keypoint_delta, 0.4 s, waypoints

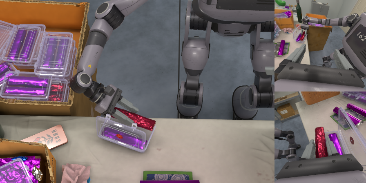R -57 1358 783, 78 54 -31, -36 -1 -93, 38. L 374 1087 820, -83 43 35, 37 -4 93, 94. Camera 1448, -2 84 54, 100 3 0

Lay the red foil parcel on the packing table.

R651500463495505492496505501 L500500500
